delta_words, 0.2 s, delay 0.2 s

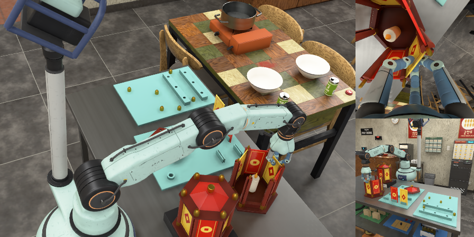R 480 1199 1042, 2 100 1, 90 -2 43, 0, tips 0 -9 146, 5 4 146, -6 4 146. Base. Camera 2186, 5 69 72, 100 -8 0

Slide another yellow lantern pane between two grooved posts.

R down 1 tipaway 0t500499500i499500500m501500500 B500500500
